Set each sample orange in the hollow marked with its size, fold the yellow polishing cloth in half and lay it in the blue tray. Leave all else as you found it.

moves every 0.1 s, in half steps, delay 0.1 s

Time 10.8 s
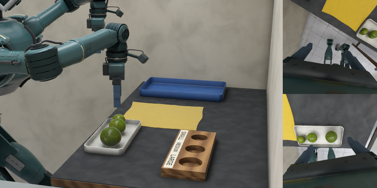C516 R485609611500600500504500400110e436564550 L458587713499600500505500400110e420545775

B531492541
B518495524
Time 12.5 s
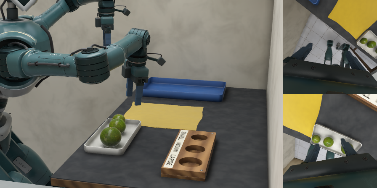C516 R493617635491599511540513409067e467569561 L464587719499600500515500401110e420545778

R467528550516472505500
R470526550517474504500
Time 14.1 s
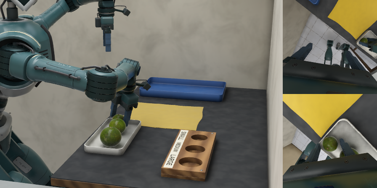C516 R480643654481596522562529427058e472584569 L464587719499600500515500401110e420545778

R500502500
R500502500
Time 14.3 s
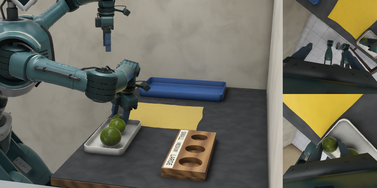C516 R480644654481596522562529427048e472585570 L464587719499600500515500401110e420545778

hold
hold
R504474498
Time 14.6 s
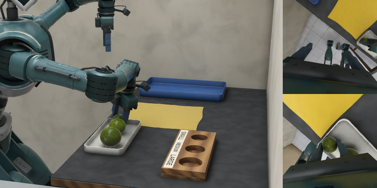C516 R480644654481596522562529427045e472585570 L464587719499600500515500401110e420545778

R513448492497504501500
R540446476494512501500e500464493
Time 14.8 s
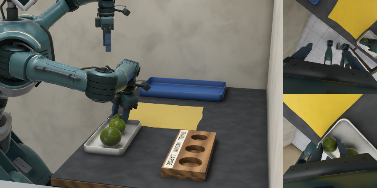C516 R480643654481596522562529427045e472584569 L464587719499600500515500401110e420545778

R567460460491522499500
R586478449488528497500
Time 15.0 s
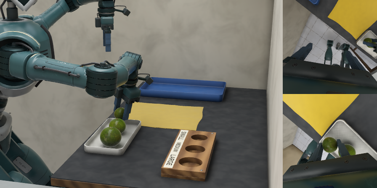C516 R484635652482596521559528424046e472580569 L464587719499600500515500401110e420545778

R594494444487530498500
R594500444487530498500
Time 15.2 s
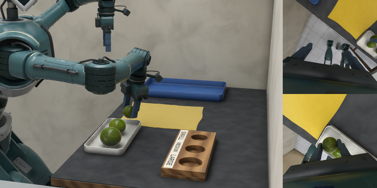C516 R490633648484597519553525419047e471578567 L464587719499600500515500401110e420545778

R594500444486530496500
R597500444487530494500
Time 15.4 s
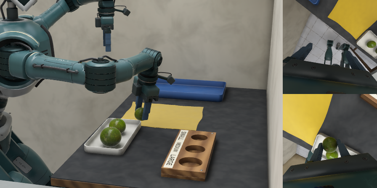C516 R503633640487598515541520411045e472577567 L464587719499600500515500401110e420545778

R594502444489528495500
R595502443487530494500
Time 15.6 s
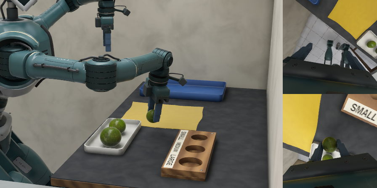C516 R513633634490599512531515406045e472576569 L464587719499600500515500401110e420545778

R594500444487530494500
R593500446490530493500
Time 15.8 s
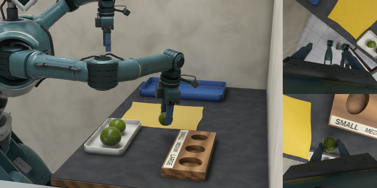C516 R524633627492599508520510403045e473576571 L464587719499600500515500401110e420545778

R593502446491530492500
R587514452491528492500
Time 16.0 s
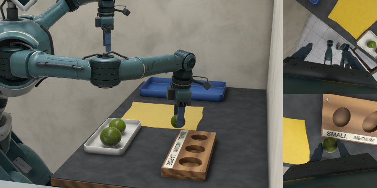C516 R531633623494600506512507401045e475575575 L464587719499600500515500401110e420545778

R571528461493522493500
R541536477493512496500
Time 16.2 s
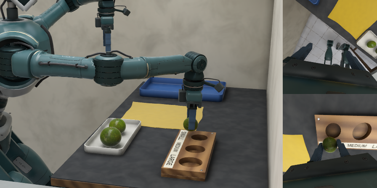C516 R543634615498600503498503400045e477576581 L464587719499600500515500401110e420545778

R514536493497504498500
R502526501
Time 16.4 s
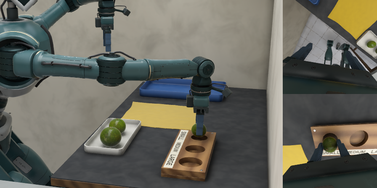C516 R548637613499600501493501400045e478578586 L464587719499600500515500401110e420545778

R500512500501500498519
hold
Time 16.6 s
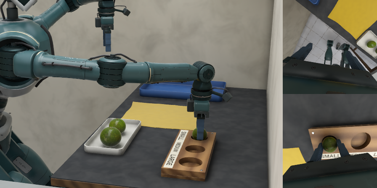C516 R548641612499600500492500400045e478579587 L464587719499600500515500401110e420545778

R500502500
hold
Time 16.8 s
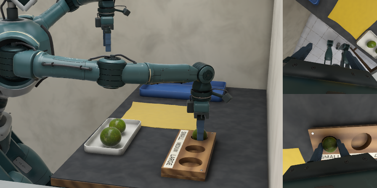C516 R548641612500600500492500400045e478579586 L464587719499600500515500401110e420545778

hold
R500500500
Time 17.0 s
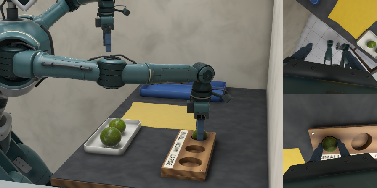C516 R548641612500600500493500400051e478579586 L464587719499600500515500401110e420545778

hold
hold
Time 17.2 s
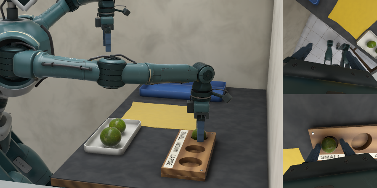C516 R548641612500600500492500400064e478579586 L464587719499600500515500401110e420545778

hold
hold
R500470500
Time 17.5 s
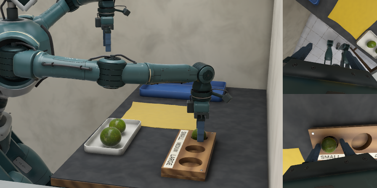C516 R548641612500600500492500400064e478579586 L464587719499600500515500401110e420545778

R494438501500500500513
R476420508
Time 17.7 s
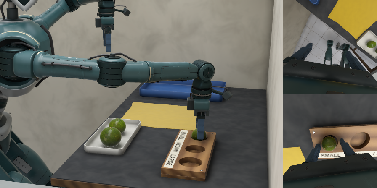C516 R548639612500600500493500400064e478578586 L464587719499600500515500401110e420545778

R451426516500502500500
R425454523499504502500e476470434
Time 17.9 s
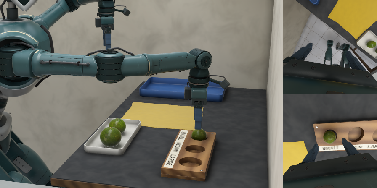C516 R546630613500600500493501400077e477574582 L464587719499600500515500401110e420545778

R404482530499504502500e473482432
R394498533e473492439
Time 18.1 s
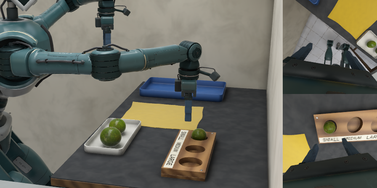C516 R536624617501600500491500400077e475571575 L464587719499600500515500401110e420545778

R393502535501504503500e475498450
R392502537501504503500e481498464
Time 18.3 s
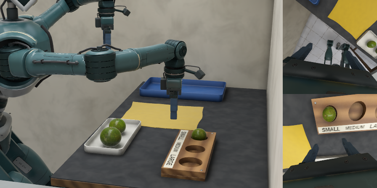C516 R524624620501600500490500401077e472570568 L464587719499600500515500401110e420545778

R393502535501504503500e482494469
R393502535501504503500e487498477
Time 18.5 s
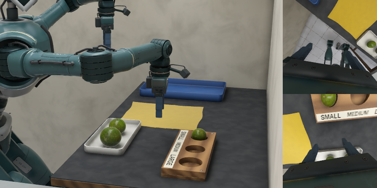C516 R513624624501600500488500401077e470569564 L464587719499600500515500401110e420545778

R393502535499504502500e492496487
R393502535499504502500e496500492
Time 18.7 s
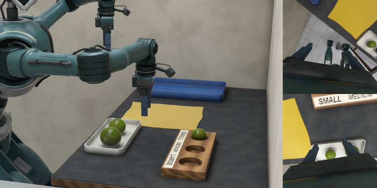C516 R501624628501600500487500401077e468569561 L464587719499600500515500401110e420545778

R399500534502504501500e498496499
R418502527502504501500e502498504
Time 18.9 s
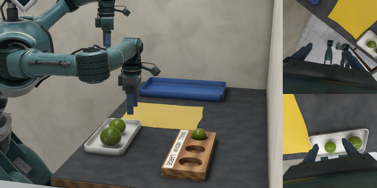C516 R493624631501600500486500401077e467568561 L464588719499600500515500401110e420545778

R439502520e504500508
R468502512
